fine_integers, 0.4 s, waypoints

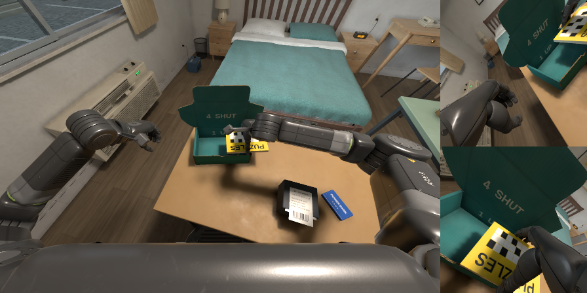R 456 -108 912, 2 0 -100, 100 3 2, 96, tips 15 -18 121, 21 108 123, 4 108 124, -13 108 121, -28 103 103. L 394 249 963, 1 1 -100, -97 26 -1, 26, tips 15 -27 124, 21 -68 125, 4 -67 125, -12 -68 121, -27 -70 109. Base. Head 0 54. Camera 73 0 1410, 57 0 -82, 0 -100 0
45580,-10837,91198,21791,22413,206,9600,1491,-1806,12082,2137,10832,12305,431,10799,12448,-1268,10760,12125,-2806,10321,10262,39448,24924,96274,-19065,24808,-15,2587,1486,-2652,12423,2058,-6750,12526,358,-6729,12510,-1233,-6752,12144,-2701,-6954,10913,0,0,0,-6,9431

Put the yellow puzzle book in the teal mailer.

46207,-881,91201,21826,22368,238,9585,1397,396,12584,2104,9647,12608,431,10199,12548,-1248,10141,12282,-2808,10347,10244,39464,24999,96271,-19069,24818,-38,2565,1520,-2729,12445,2056,-6755,12524,361,-6724,12514,-1231,-6757,12141,-2707,-6920,10914,-1,-4,0,-1,9429
